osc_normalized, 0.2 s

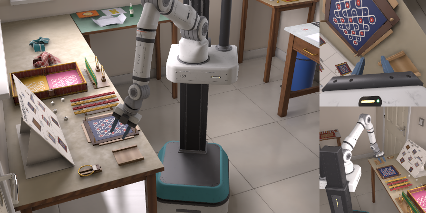R 511 -294 65, 7 -44 -89, 18 89 -42, 48. Base. Camera 1871 86 1037, -85 -12 -52, -13 99 -2

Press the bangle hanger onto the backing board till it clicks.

[0.174, -0.055, -0.001, 0.115, -0.038, -0.229, 0.14, 0.000, 0.000, 0.000]
